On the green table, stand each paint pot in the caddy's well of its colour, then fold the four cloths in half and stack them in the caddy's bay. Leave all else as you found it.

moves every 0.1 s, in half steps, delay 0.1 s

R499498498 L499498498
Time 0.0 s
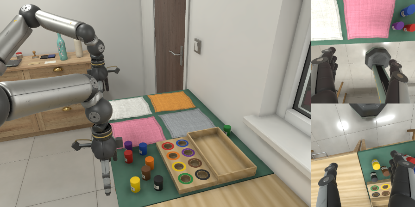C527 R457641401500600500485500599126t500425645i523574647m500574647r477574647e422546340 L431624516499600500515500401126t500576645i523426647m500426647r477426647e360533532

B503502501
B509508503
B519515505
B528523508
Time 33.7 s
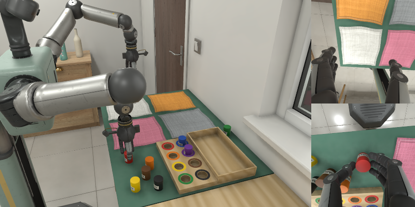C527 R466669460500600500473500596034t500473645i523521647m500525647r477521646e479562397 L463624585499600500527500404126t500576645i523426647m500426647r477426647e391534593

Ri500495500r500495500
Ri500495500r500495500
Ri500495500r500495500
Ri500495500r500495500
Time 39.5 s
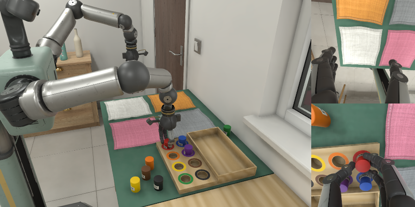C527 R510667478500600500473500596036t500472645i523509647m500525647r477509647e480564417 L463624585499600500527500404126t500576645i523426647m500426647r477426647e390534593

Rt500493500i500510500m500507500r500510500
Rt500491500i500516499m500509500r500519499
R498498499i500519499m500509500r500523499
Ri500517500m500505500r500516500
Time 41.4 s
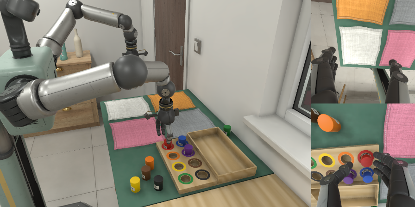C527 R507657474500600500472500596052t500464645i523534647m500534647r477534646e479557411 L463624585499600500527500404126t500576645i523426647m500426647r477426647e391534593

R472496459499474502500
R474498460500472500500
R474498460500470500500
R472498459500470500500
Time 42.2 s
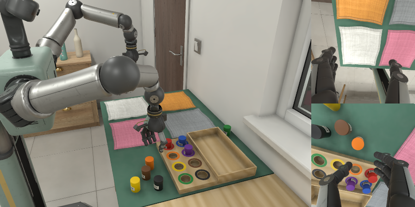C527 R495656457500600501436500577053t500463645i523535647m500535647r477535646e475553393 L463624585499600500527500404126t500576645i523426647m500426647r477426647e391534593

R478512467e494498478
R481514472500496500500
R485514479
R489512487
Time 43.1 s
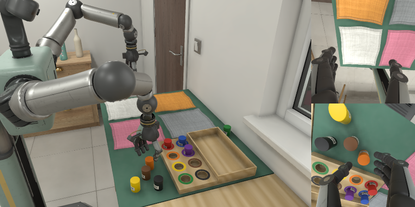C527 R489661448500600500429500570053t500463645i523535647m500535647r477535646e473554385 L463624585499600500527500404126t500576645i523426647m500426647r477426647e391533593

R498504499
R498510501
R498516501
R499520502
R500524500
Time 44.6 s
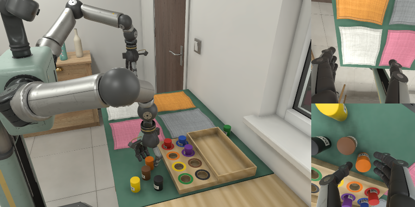C527 R489669449500600500429500570049t500466645i523532647m500532647r477532646e475559387 L463624585499600500527500404126t500576645i523426647m500426647r477426647e391533593

Rt500506500i500494500m500495500r500495500
Rt500506500i500494500m500495500r500495500
Rt500506500i500494500m500495500r500495500
Rt500506500i500494500m500495500r500495500
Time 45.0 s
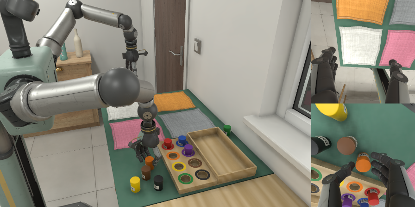C527 R489669449500600500429500570039t500471645i523526647m500527647r477527646e475559387 L463624585499600500527500404126t500576645i523426647m500426647r477426647e391533593

Rt500506500i500494500m500495500r500495500
Rt500501499i500494499m500500499r500495500
Ri500494499m500500499r500495500
Ri500494500r500495500
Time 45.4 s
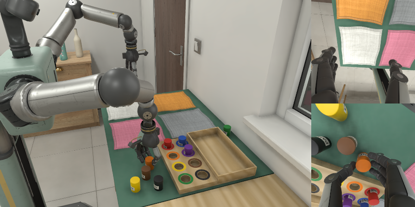C527 R489669449500600500429500570034t500474646i523519647m500526647r477521646e475559387 L463624585499600500527500404126t500576645i523426647m500426647r477426647e391533593

Rr500495500
Ri500496500r500495500
Ri500495500r500495500
Ri500495500r500495500
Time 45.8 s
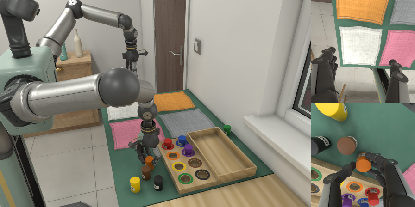C527 R489669449500600500429500570035t500474645i523514647m500526647r477516646e475559387 L463624585499600500527500404126t500576645i523426647m500426647r477426647e391533593

Ri500495500r500495500
Ri500500499r500495500
Ri500501499m500500501r500495500
Rt500501500r500495500
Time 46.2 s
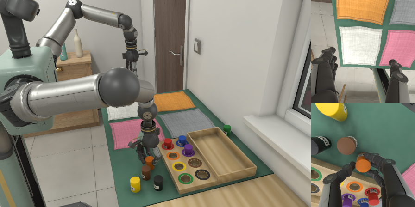C527 R489669449500600500429500570035t500473645i523511647m500526646r477511647e475559387 L463624585499600500527500404126t500576645i523426647m500426647r477426647e391533593

Rr500494500
Rt500503499i500498500m500498499r500498499
Rt500507498i500496499m500496499r500498498
Rt500508498r500498498
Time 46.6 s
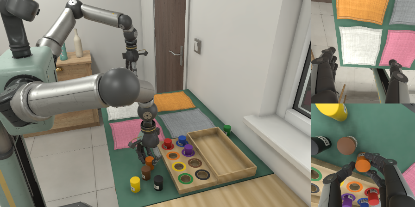C527 R489669449500600500429500570035t500473645i523512646m500526647r477508647e475559387 L463624585499600500527500404126t500576645i523426647m500426647r477426647e391533593

Rm500497499r500497498
Rm500496499r500496499
Ri500496499
hold
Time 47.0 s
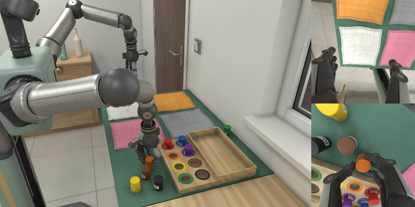C527 R489669449500600500429500570033t500475645i523511646m500525647r477508647e475559387 L463624585499600500527500404126t500576645i523426647m500426647r477426647e391533593

hold
R498486499
R498472499
R502460501
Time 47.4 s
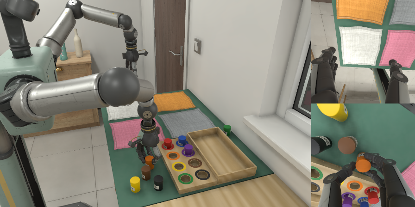C527 R489667449500600500429500570033t500475645i523511647m500525647r477508647e475558387 L463624585499600500527500404126t500576645i523426647m500426647r477426647e391533593

R509452505
R524456511500504500500e496476515
R537468516500508500500t500508498i500496498e502482525
R537484518500514500500t500509498i500495498m500495499r500496498e506496524
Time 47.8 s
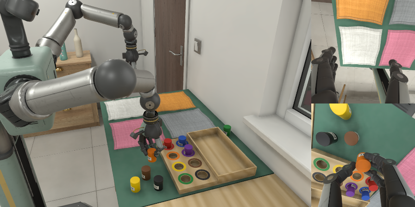C527 R493658451500600500430500572033t500475645i523511647m500525647r477508647e473554387 L463624585499600500527500404126t500576645i523426647m500426647r477426647e391533593

R533494517500522500500e508504523
R528498512500528500500i500495498m500494499r500495498e508508523
R528496512500528500500t500509497e509508521
R528498512500528500500e509508521
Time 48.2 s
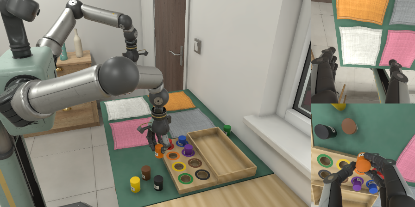C527 R501657454500600500444500583032t500475645i523511646m500525647r477507646e475553392 L463624585499600500527500404126t500576645i523426647m500426647r477426647e391534593

R527500514501528498500
R527500514501528498500
R527498514500528500500
R529502514500524500500t500506499i500496499m500496499r500498499
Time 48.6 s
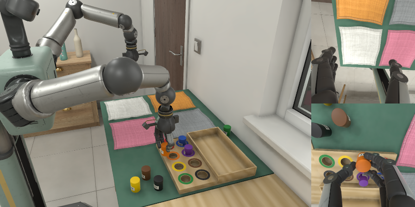C527 R508657458500600500465500594032t500475645i523511646m500525647r477507646e477556397 L463624585499600500527500404126t500576645i523426647m500426647r477426647e391533593

R530508512501518498500t500507498m500495498r500497499
R528516512502510499500t500508498i500495498
R524522511t500507498i500496498m500496499r500498499
R513520506500500500500
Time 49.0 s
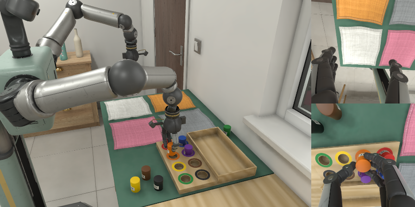C527 R515660461500600501473499596032t500475645i523510646m500525646r477507647e479559402 L463624585499600500527500404126t500576645i523426647m500426647r477426647e391533593

R502514501
R499506498
hold
hold
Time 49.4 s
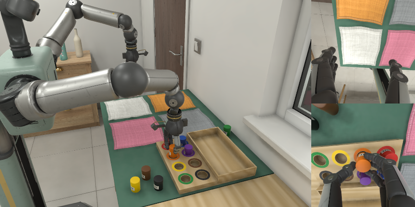C527 R515663461500600500473500596032t500475645i523511646m500525647r477508647e479561403 L463624585499600500527500404126t500576645i523426647m500426647r477426647e391533593

hold
R498498499
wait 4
R497500497
R497502497
R497506497
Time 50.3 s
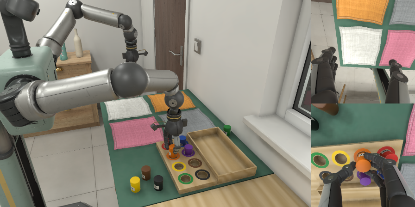C527 R515663461500600500473500596032t500475645i523511646m500525647r477508647e479561403 L463624585499600500527500404126t500576645i523426647m500426647r477426647e391533593

R499510498
R499514498
R498512499
R498508499
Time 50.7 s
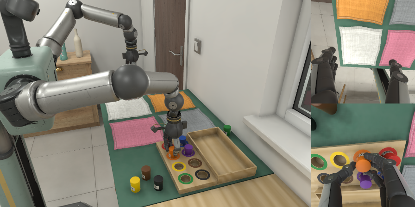C527 R515666461500600500473500596032t500475645i523511646m500525647r477508647e480563403 L463624585499600500527500404126t500576645i523426647m500426647r477426647e391533593

R498504499
R499502498
R499500498
hold
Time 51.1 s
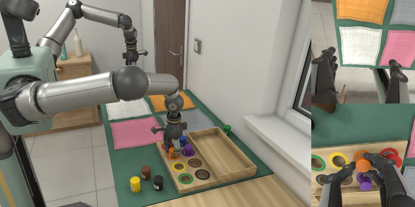C527 R515667461500600500473500596032t500475645i523511646m500525647r477508647e480563403 L463624585499600500527500404126t500576645i523426647m500426647r477426647e391533593

hold
Rt500503499i500498499m500498499r500499500
Rt500501500i500499500m500499500r500499500
Rt500499500i500501500m500501500r500501500
Rm500501500
Rt500499500i500501500m500501500r500502500
